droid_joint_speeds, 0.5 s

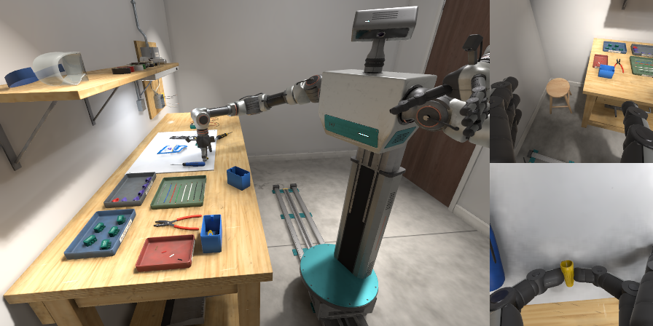R joints 52 59 -49 67 -111 90 -65, 576 -530 0, -1 -2 -100, -40 -92 2, 8, tips 0 -17 128, 23 98 133, 0 9 129, -23 98 133. L joints -12 78 76 142 -84 90 -59, 352 366 414, 86 -12 -50, -19 -98 -9, 126, tips 0 76 145, 23 -74 147, 0 -74 147, -23 -74 147. Torso joints 752. Base. Camera 908 616 543, -40 -80 -44, -89 46 -2

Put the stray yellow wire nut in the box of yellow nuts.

[0.03, 0.02, 0.01, 0.04, 0.01, 0.05, 0.02, 1.00, 0.000, 0.002, -0.001, 0.000, -0.004, 0.003, 0.000, 0.000, 0.000, 0.000, -0.009, 0.006, 0.00, -0.01, 0.00, 0.00, 0.00, 0.01, -0.01, 0.00, 0.000, 0.000, 0.000, 0.000, 0.000, 0.000, 0.000, 0.000, 0.000, 0.000, 0.000, 0.000, 0.000, 0.000, 0.000, 0.000]
